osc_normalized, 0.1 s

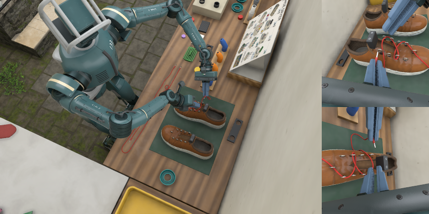R 563 74 141, 61 41 -68, 69 15 71, 8. L 580 169 120, 36 -73 -59, -90 -11 -42, 4. Base. Camera 676 -530 1392, -20 38 -90, 90 43 -2

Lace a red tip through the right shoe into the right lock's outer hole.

[0.007, 0.038, -0.023, -0.021, -0.020, 0.005, 0.84, -0.004, -0.016, -0.027, 0.000, 0.000, 0.000, 1.00, 0.000, 0.000, 0.000]
